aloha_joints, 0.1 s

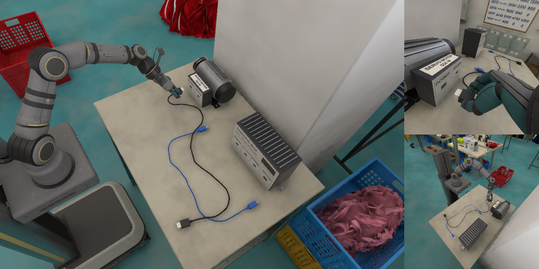R joints -38 41 -28 84 144 -52 -36, 605 40 58, 52 -3 -86, -6 -100 0, 19, tips 13 25 104, 18 56 105, 4 57 105. Torso joints 496. Base. Camera 230 -638 925, 33 43 -84, 82 -57 3
[-0.670, 0.723, -0.481, 1.471, 2.512, -0.907, -0.627, 0.24, 0.013, 0.025, 0.104, 0.018, 0.056, 0.105, 0.004, 0.057, 0.105, 0.496, 0.000, 0.000, 0.000]

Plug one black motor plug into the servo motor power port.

[-0.669, 0.720, -0.479, 1.473, 2.510, -0.907, -0.627, 0.04, 0.015, 0.044, 0.098, 0.017, 0.042, 0.101, 0.004, 0.050, 0.104, 0.496, 0.000, 0.000, 0.000]
